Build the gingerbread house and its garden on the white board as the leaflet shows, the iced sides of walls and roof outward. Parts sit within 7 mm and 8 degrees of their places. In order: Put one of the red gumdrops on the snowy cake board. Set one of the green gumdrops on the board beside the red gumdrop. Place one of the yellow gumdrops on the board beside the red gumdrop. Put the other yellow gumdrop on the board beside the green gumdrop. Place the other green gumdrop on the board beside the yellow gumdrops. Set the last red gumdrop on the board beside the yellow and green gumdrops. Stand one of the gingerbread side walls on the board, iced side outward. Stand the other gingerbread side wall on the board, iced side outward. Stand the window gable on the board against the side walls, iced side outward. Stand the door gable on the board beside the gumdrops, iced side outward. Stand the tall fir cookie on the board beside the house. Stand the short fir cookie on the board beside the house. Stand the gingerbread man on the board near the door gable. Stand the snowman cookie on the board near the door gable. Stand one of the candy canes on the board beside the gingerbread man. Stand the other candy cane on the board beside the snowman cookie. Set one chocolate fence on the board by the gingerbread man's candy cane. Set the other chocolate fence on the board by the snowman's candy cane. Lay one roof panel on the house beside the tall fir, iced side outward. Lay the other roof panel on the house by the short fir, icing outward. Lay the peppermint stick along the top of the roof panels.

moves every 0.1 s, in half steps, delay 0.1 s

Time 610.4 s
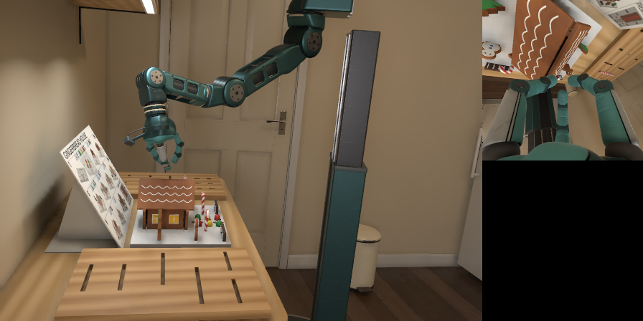C514 R450581560518589541487461591022t500480652i517510652m483510653e491529591

Rt500497502i503502502m497502501
Rt500482506i516509506m484509505
Rt500463505i536521505m464521505
Rt500450500i548527499m452528499
Rt500457496i541524495m459524495
Rt500473495
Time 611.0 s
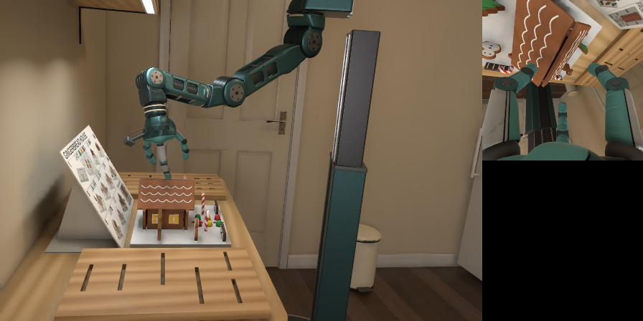C514 R450581560518589541487460591128t500428656i563536656m437536656e491529591

Rt500486496i510506496
Rt500493498
hold
Rt500500499
R496496509498504500500t500513500i495497500m505497500
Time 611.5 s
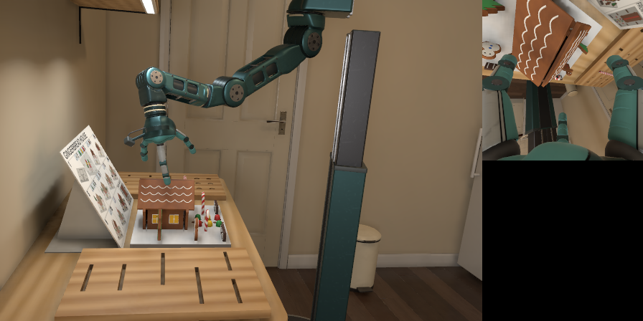C514 R450581560518589541487460591148t500414652i573542652m427542653e491529591

R491490525496512501500t500514500i490494500m510494500
R484484548493522505500t500512500i490494500
R479480573491534506500t500507500i490494500m509495499
R479486594491542506500t500505500i490494500m509495499
R485504603490542508500t500504500i490494500m509495500
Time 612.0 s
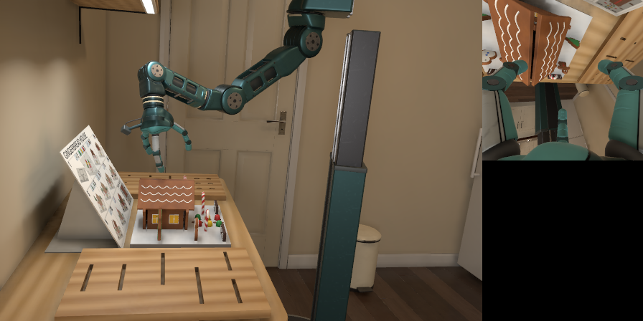C514 R446577575523593530512467594118t500432653i558533653m441534653e491538604

R491522604492542509500t500505500i490494500m510494500
R498534604496542509500t500507500i490494500m511494500
R500540600496540509500t500508500i490494500m510494500
R503546598496538509500t500508500i490494500m510494500
R505548597498536510500t500508500i490494495m510494497
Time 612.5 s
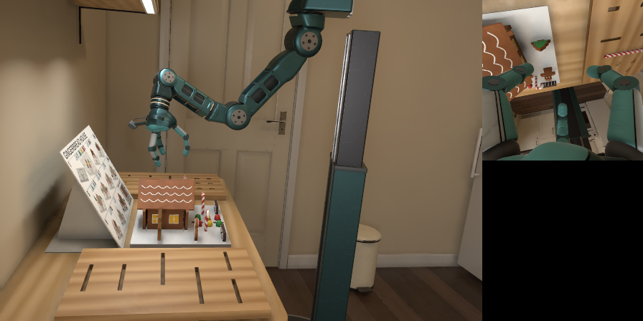C514 R445587603523596514549476584088t500442653i543525653m456525653e500553623

R507550597498536510500t500508500i490494490m510494492
R507550595498536512500t500508500i490494486m510494488
R510552594500536512500t500511497i490494489m511494487
R512552594500536510500t500512492i491495493m510494491
R514552595500536512500t500512489i497498498m503498496
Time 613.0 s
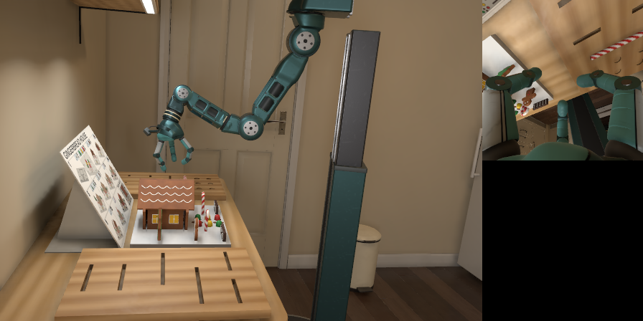C514 R447601629516599505577484562052t500458649i526515637m474515637e514562636

R516552593500536512500t500512487i497498499m502499499
R518552593500536512500t500511492m502499500
R518550591500536512500t500507497i499499500m501500500
R518546585500534512500t500497504i496497498m504497498
R518540575502530511500t500493503i499500500m501499500
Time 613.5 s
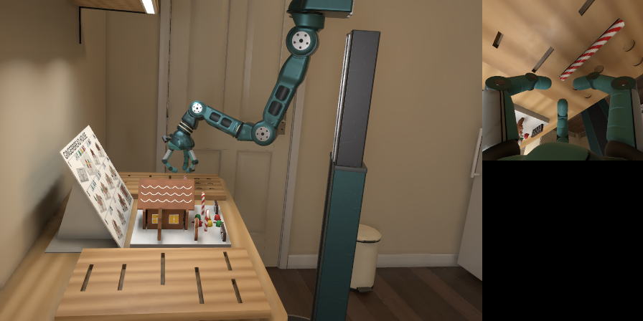C514 R452615655506600499595495532038t500471639i523513636m476514636e527567642

R515532560502524509500t500500497
R510524543503518507500t500504496
R507516528501510504500
R505508515501506504500t500504499
hold
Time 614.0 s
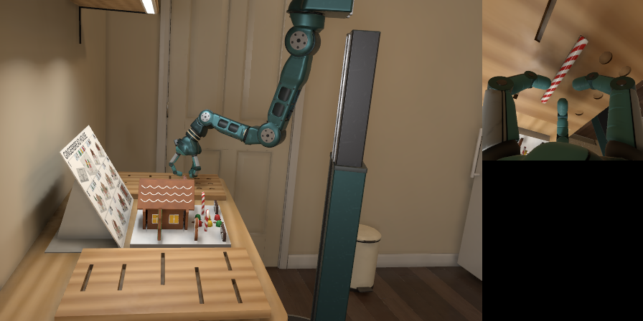C514 R454620665500600500599500517037t500472637i522513636m477513636e532568642

hold
hold
hold
hold
R498514500500500498500
R496526499
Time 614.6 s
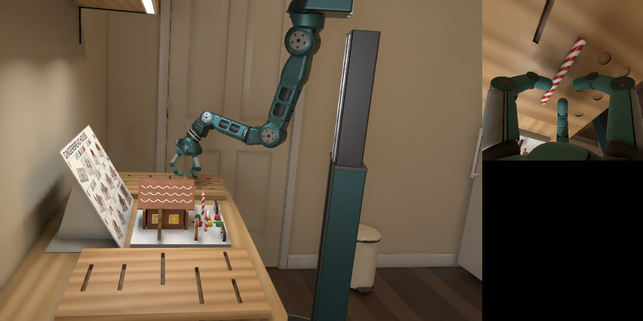C514 R454622666500600500599500516036t500474636i522513636m477513636e532568642

R498530500
R500526500
R500520500
R500512500
hold
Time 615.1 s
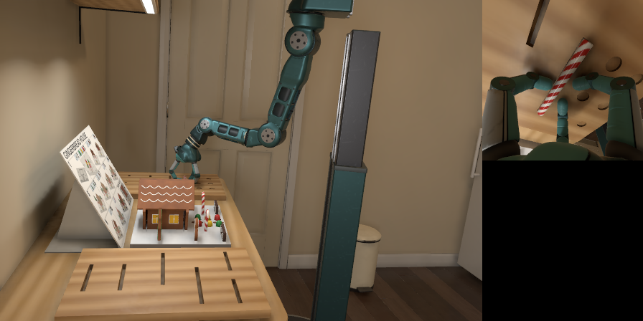C514 R454628665500600500599500516036t500474636i522513636m477513636e532568642

hold
Rt500502500i498499500m502499500
Rt500504500i496498500m504498500
Rt500504500i496498500m504498500
Rt500504500i496498500m504498500
Rt500503500i496498500m504498500
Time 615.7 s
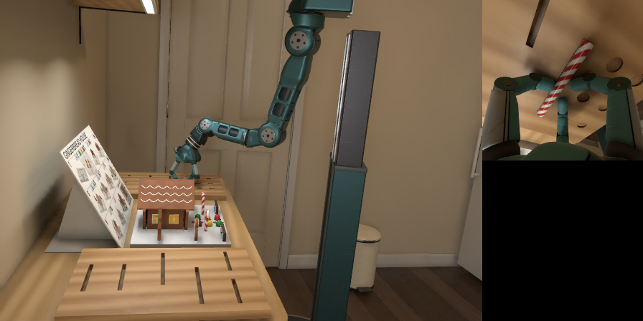C514 R454628665500600500599500516027t500478636i519511636m481511636e532568642

Rt500503500i496498500m504498500
Rt500503500i496497500m504498500
Rt500504500i496497500m504498500
Rt500499500i496497500m504498500
Ri495497500m504497500
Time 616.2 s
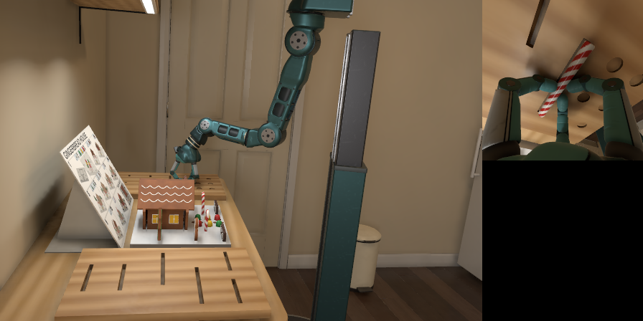C514 R454628665500600500599500517017t500481637i513508637m486508637e532568642

Rm505497500
R500502500i495497500m505497500
Ri495497500m505497500
Ri495497500m505497500
Ri495497499m505497499
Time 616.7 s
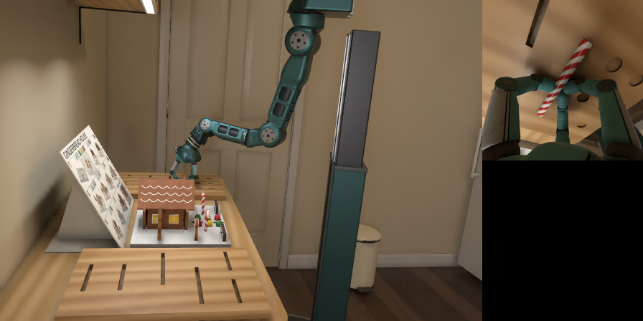C514 R454628666500600500599500516009t500478637i508504638m492504637e532568642

Rt500505498i497498497m503498497
Rt500506497i496497495m504498495
hold
hold
Ri495497496m505497496
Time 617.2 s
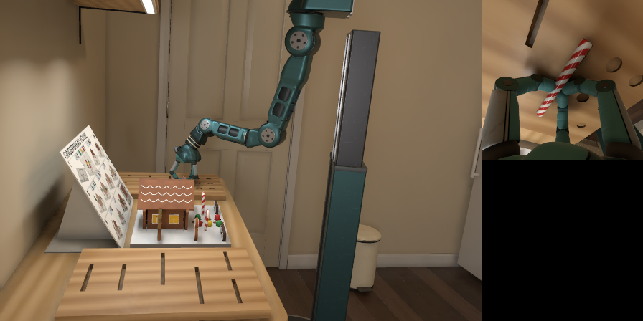C514 R454628666500600500599500516009t500479637i507504637m492504637e532568642

Rt500506497i494497495m506497495
R500500500
R500488500t500507496i493496494m507496494
R499476496498498500500t500508496i492495493
R495472483498490500500m508495493
R493472464500482498500
R490468439498472498500
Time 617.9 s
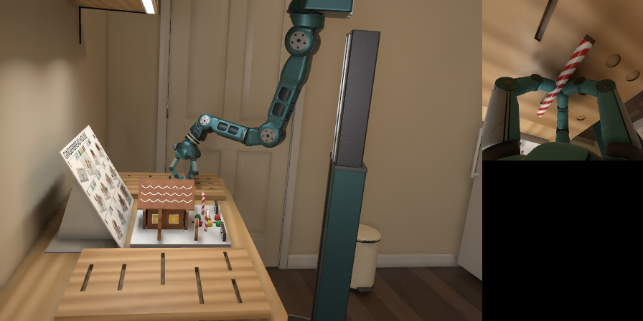C514 R453623661501600500597499524009t500479637i507504637m492504637e531568642

R487460420498464498500
R485458409498460498500
R488458408498460500500
R490458408496460499500
R490458406496460499500
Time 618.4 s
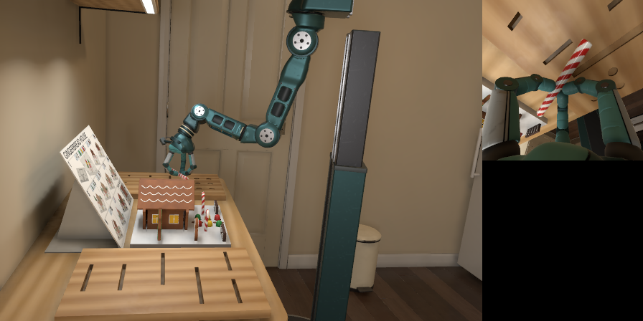C514 R450611637502600499582498557009t500479637i507504637m492504637e527567638

R490458406496460499500
R492458407498460500500
R492458407498460500500
R494460405498460500500
R494460405498462500500
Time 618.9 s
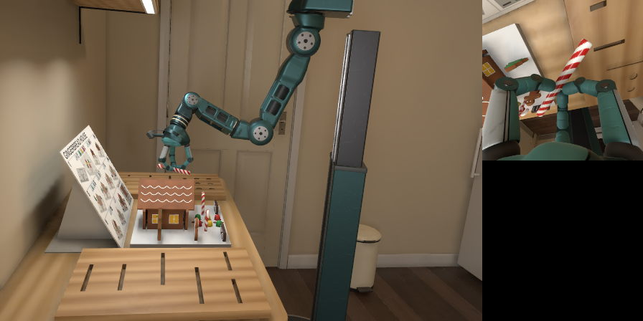C514 R448600611503600499555499584009t500479637i507504637m492504637e518564632

R496460405498462500500
R498464406498460500500
R499466404498458502500
R501470402498460502500
R504474401498460502500
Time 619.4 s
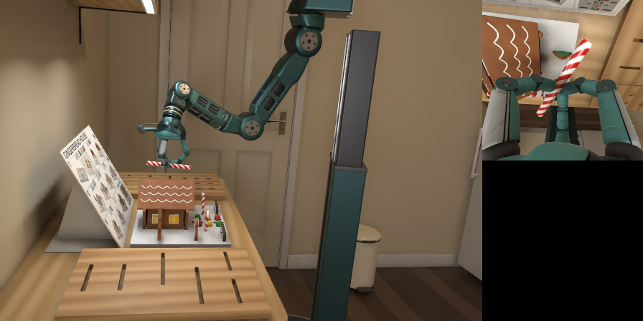C514 R448590585502600500519500598009t500479637i507504637m492504637e508558621

R505484405498462502500
R507492414500464502500
R508500430500470502500
R509506447500478502500
R507506465498486502500
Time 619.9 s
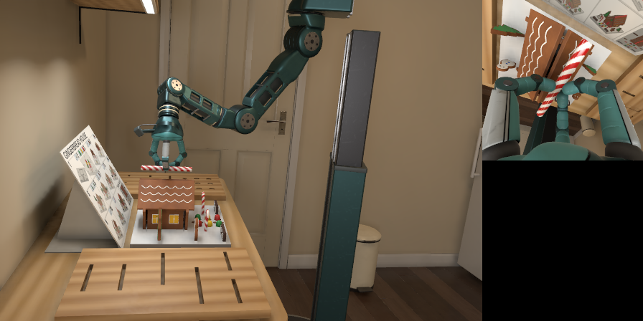C514 R450589563501600500489500599009t500479637i507504637m492504637e503552610

R504504480498490502500
R502502492
hold
hold
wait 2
R502508502502502500500
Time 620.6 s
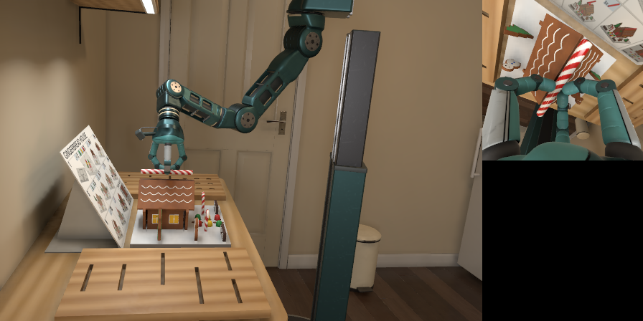C514 R450589560500600499484501599009t500479637i507504637m492504637e503551608

R502516502
R502516500500502500500
R500512500
R500510500
R500508502
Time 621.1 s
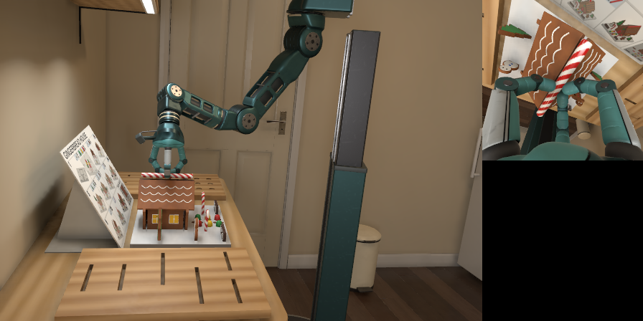C514 R450593561500600500486500599009t500479637i507504637m492504637e504552609

R500506500
R500506500
hold
hold
hold
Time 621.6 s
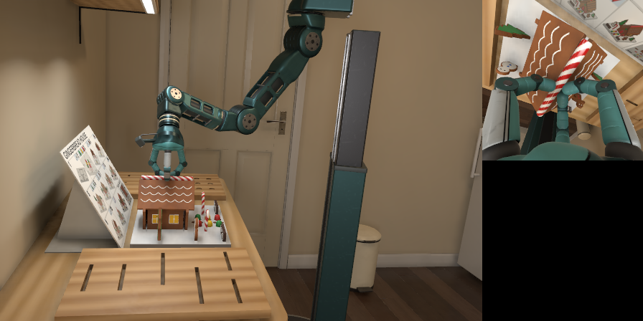C514 R450594561500600500486500599009t500479637i507504637m492504637e504552609

Ri493496494m507496494
Rt500504498i501501497m499501497
Rt500499499i510506499m490505499
Rt500498500i513507500m488507500
Rt500497500i512507501m488507501
Ri506503501m494504501
hold
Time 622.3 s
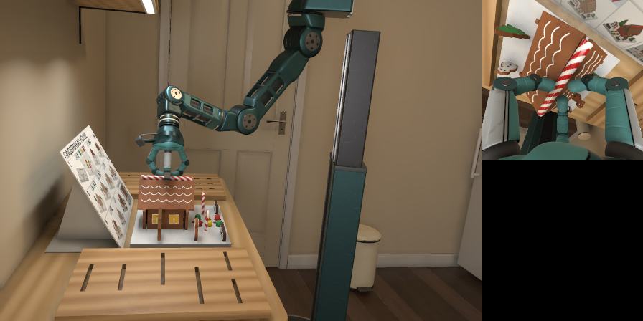C514 R450594561500600500486500599029t500477636i520511636m480511636e504552609

hold
hold
hold
R500484500
R502468500
R512462502
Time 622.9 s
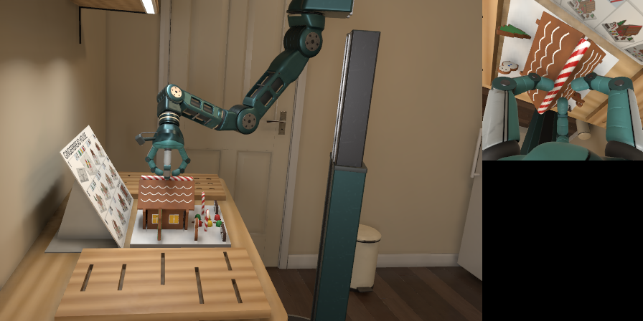C514 R450591561500600500486500599031t500476636i520512636m479512636e503552609

R525464505t500498500i502501500m498501500
R555468511t500492500i507504500m493504500
R582474516t500489505i512507507m488507507
R592478518t500489508i511506508m490506508
R590480520
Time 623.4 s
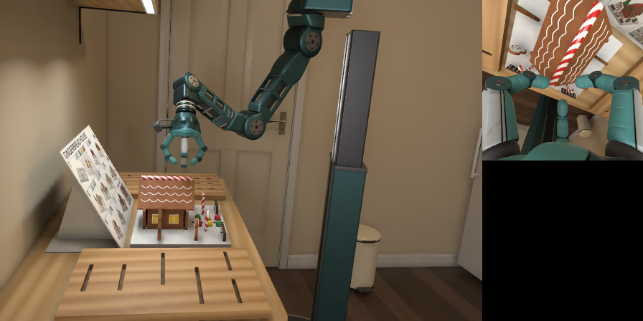C514 R467583564499600500486500599054t500465641i531518642m469518642e513558612

R576482517t500497503
R556486513t500499501
R537492507
R524496503
hold
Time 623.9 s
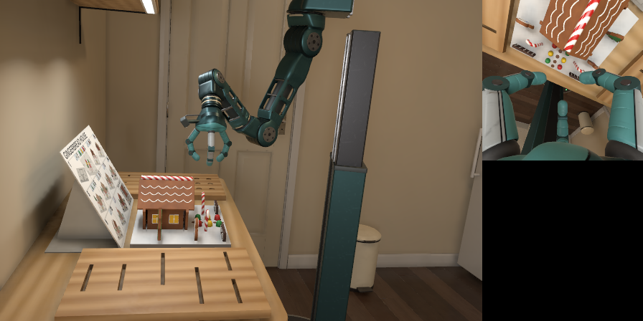C514 R481579567500600500486500599059t500462644i533519644m467519644e521563614

hold
hold
hold
hold
hold
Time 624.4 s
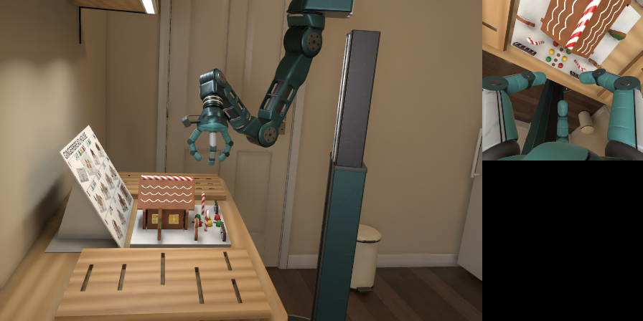C514 R481579567500600500486500599059t500462644i533519644m467519644e521563614

hold
hold
hold
hold
hold
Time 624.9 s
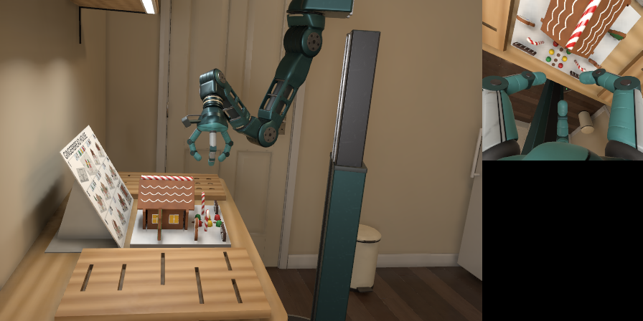C514 R481579567500600500486500599059t500462644i533519644m467519644e521563614

done
